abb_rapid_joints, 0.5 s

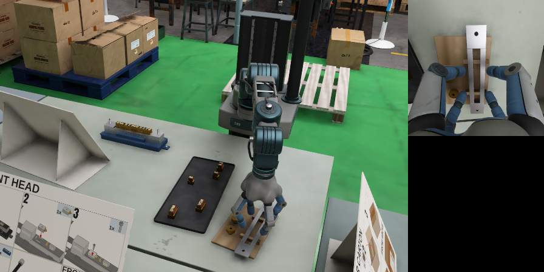R joints -16 1 56 51 0 73 -21, 724 184 900, 0 0 -100, 81 59 0, 67, tips 0 -43 158, 43 0 157, 0 43 158, -43 0 158. Torso joints 583. Base. Camera 1657 306 1703, -83 -26 -50, -32 95 4
MoveAbsJ [-16.2,0.9,56.1,50.8,0.2,72.8,-20.8], vmax, fine, tool0;
g_MoveTo 66.8;
Set_thumb [0.0,-43.0,157.7];
Set_index [43.3,0.0,157.3];
Set_middle [0.0,42.7,157.6];
Set_ring [-43.2,0.0,157.7];
Set_torso [583.2];
Set_base [0.0,0.0,0.0];

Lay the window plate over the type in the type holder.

MoveAbsJ [-16.2,0.7,57.4,51.5,0.2,70.8,-21.1], vmax, fine, tool0;
g_MoveTo 66.7;
Set_thumb [0.0,-42.5,158.1];
Set_index [43.3,0.0,158.1];
Set_middle [0.0,42.8,157.5];
Set_ring [-43.5,0.0,157.8];
